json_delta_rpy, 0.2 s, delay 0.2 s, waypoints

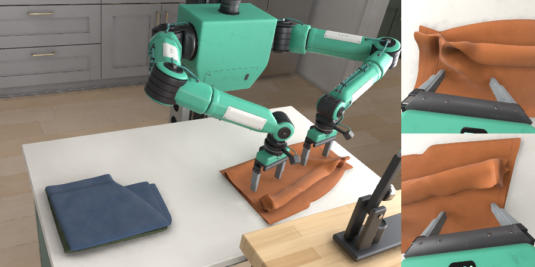R 564 -81 30, 1 0 -100, 25 -97 1, 110. L 504 173 28, 0 0 -100, 17 -99 0, 110. Base. Camera 1428 -873 885, -73 44 -53, 45 89 12

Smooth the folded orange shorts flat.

{"right": {"position": {"x": 0.7, "y": 0.1, "z": -4.4}, "rotation": {"roll": 0.0, "pitch": 0.0, "yaw": -0.1}}, "left": {"position": {"x": 0.1, "y": -0.5, "z": -4.8}}, "base": {"forward": 0.1, "left": -0.1, "turn_left": 0.0}}
